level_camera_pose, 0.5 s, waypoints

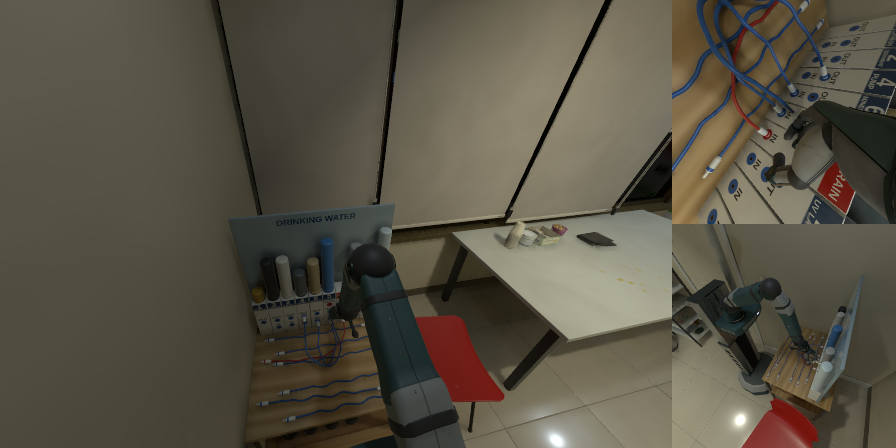R 43 862 618, 48 70 53, -88 41 26, 14, tips 17 26 107, 17 68 108, 7 43 74. Camera 1775, 0 54 84, 100 0 0
R511716404548570553412541526014t500500500i500500500m500500500

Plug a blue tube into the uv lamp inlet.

R532734409548571552427499569014
